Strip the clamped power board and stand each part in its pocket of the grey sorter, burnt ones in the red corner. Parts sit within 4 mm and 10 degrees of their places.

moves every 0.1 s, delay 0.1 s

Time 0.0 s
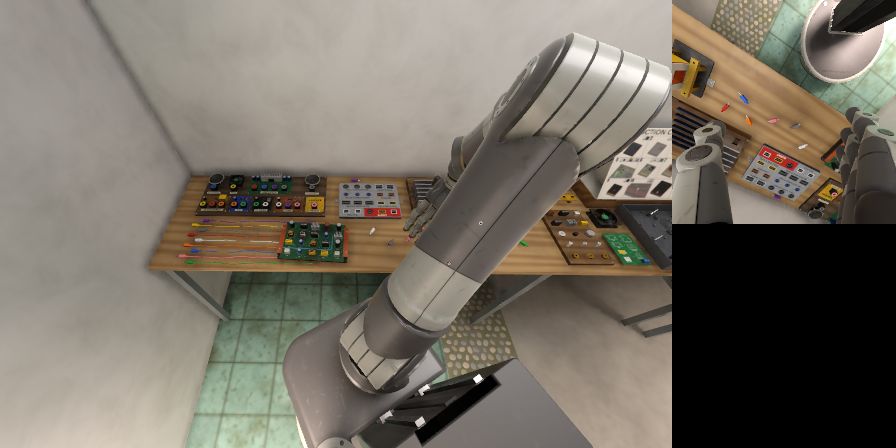C554 R579666380500600500412500452152t500408676i530590678m500590678r470590678e554531311 E472554

hold
Ri500503499r500503499
Ri500513494r500513494
Ri500521490r500521490
Ri500528482r500528482
Ri500521485r500521485
Ri500512490r500512490
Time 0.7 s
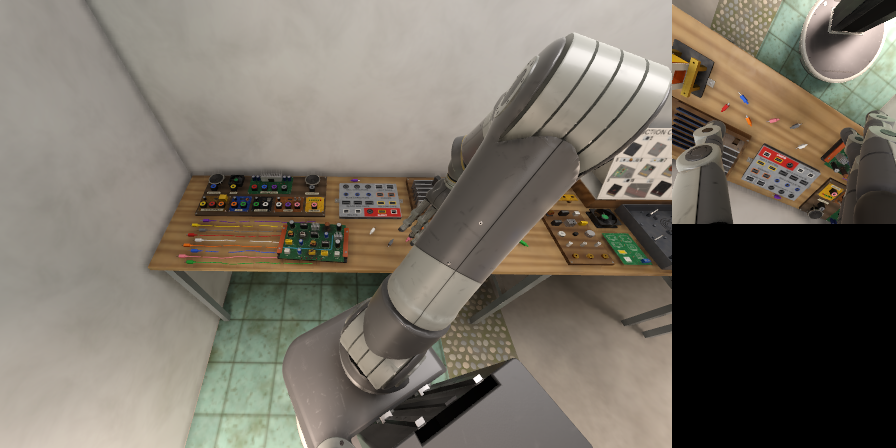C554 R579666380500600500412500452152t500407676i530614666m500590678r470614666e554531311 E472554

hold
Ri500508494r500508494
Rt500501500i500507494m500499500r500507494
R500501500t500509500m500491500
R500502500t500512500m500488500
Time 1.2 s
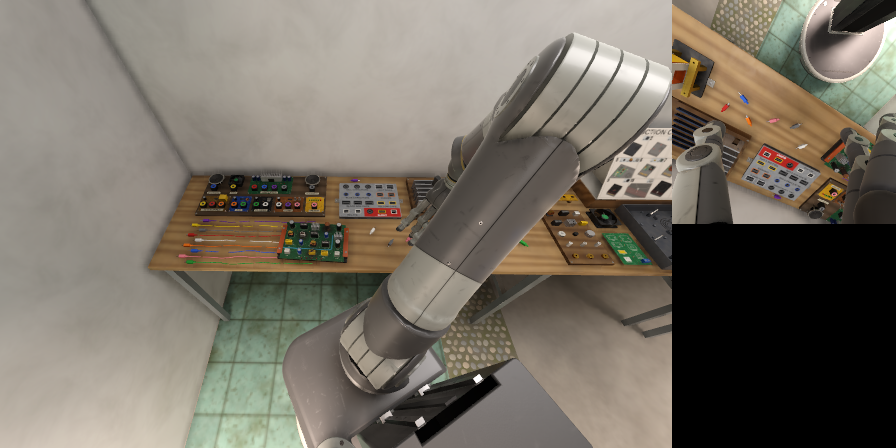C554 R579666380500600500412500452152t500408676i530623659m500589678r470623659e554531311 E472554

R500502500t500511500m500489500
Rt500509499m500490499
Rt500508499m500489499
Rt500507500m500489500
Rt500507500m500488500
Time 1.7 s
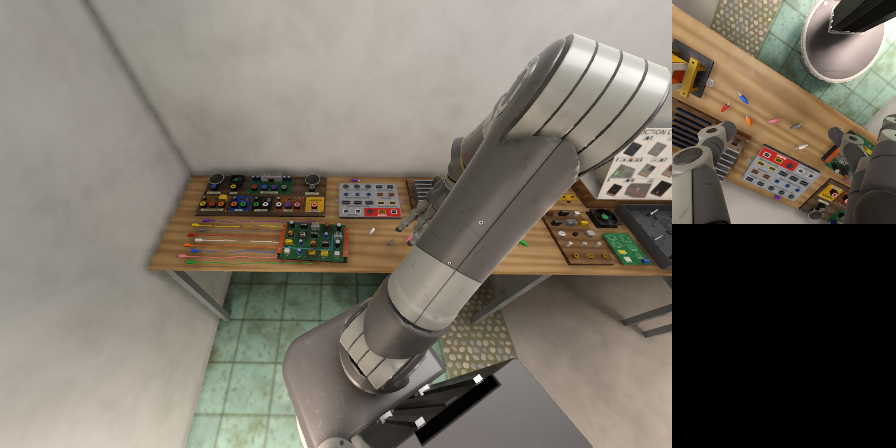C554 R579667380500600500412500452123t500424676i530624657m500570678r470624657e555531312 E472554

Rt500507500m500488500 B500500498
Rt500507500m500488500 B500500489
Rt500508500m500488500 B500500476
R501500499t500508500m500488500 B500500462
Rt500509500m500488500 B500500451
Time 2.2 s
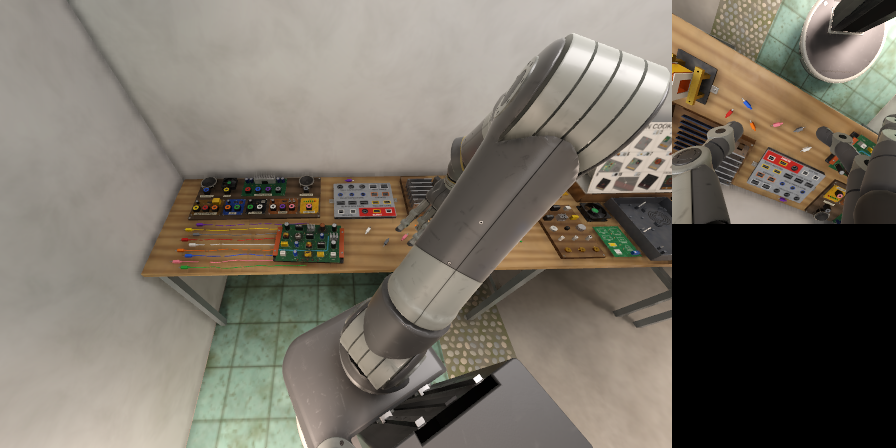C554 R579667380500600500412500452097t500433676i530624657m500553678r470624657e554531312 E472554

Rt500509500m500488500 B500500442
R501500500t500510500m500488500 B500500435
Rt500510500m500488500 B500500429
Rt500510500m500488500 B500500426
Rt500510500m500488500 B500500425
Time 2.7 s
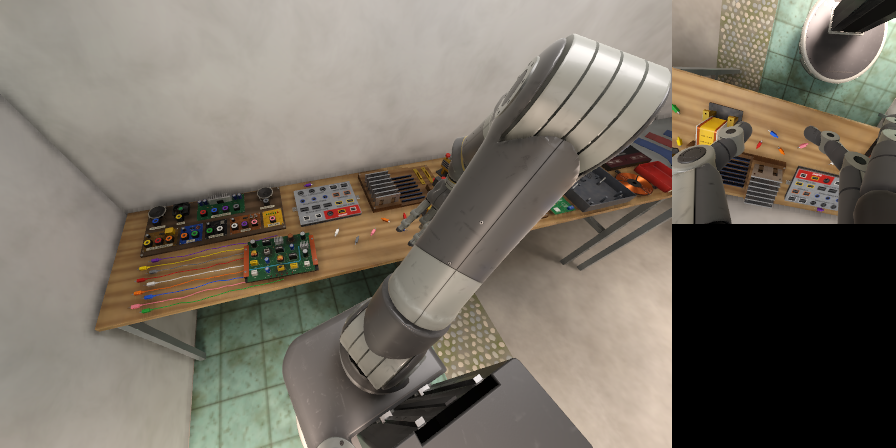C554 R580667379500600500412500452067t500445676i530624657m500536678r470624657e553531312 E472554

Rt500511500m500495500 B500500427
Rt500512500m500495500 B500500432
Rt500512500 B500500439
Rt500513499 B500500447
R499500500t500513499 B500500457
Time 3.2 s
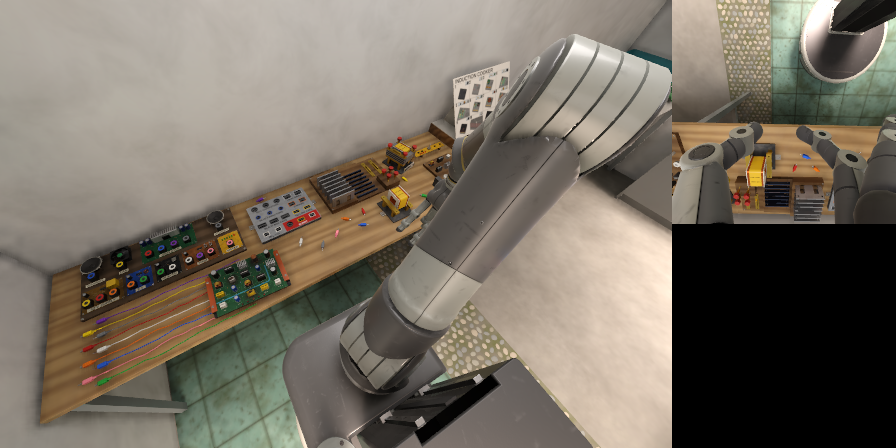C554 R580667379500600500412500452043t500460676i530624657m500527678r470624657e554531312 E472554

Rt500506498i500499500m500491497r500499500 B500500470
Rt500502500i500500499m500499500r500500499 B500500483
R499500500t500504499i500500499m500494498r500500499 B503500492
R498500500t500514497i500496504m500483494r500496504 B513500489
Rt500504501i500501500m500503501r500501500 B529499477
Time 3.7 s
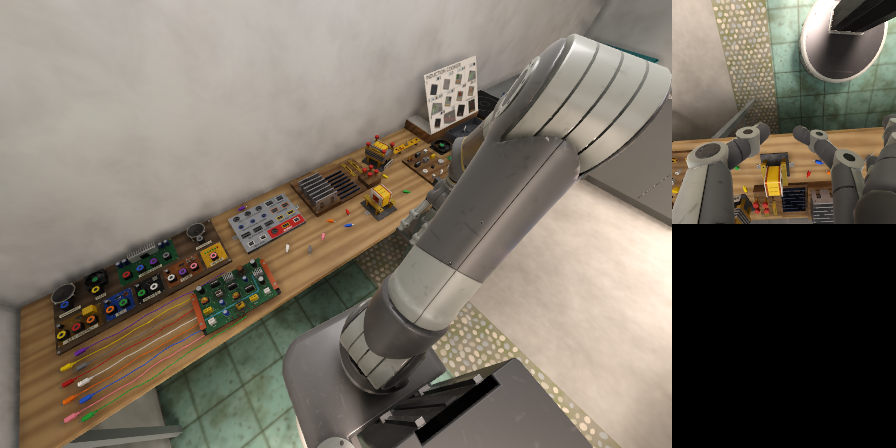C554 R579667380500600500412500452028t500470675i530624657m500521677r470624657e555531312 E472554

R499500503 B542499466
R500501503t500496502i500502498r500502498 B547499463
B543499466
B532499473
Ri500503497r500503497 B515500487
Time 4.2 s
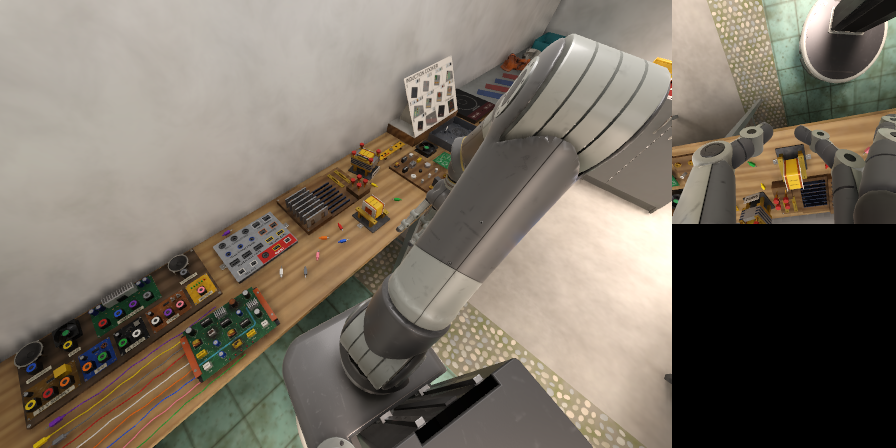C554 R580667379500600500412500452028t500473676i530622659m500525678r470622659e555531310 E472553

R500499498
hold
hold
hold
hold
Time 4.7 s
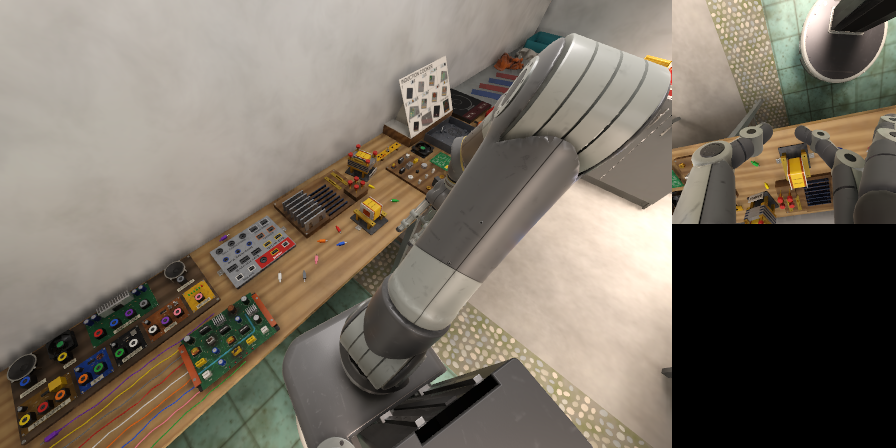C554 R579667379500600500412500452029t500472676i530622659m500525678r470622659e555531311 E472554

hold
hold
hold
E505500
E524500
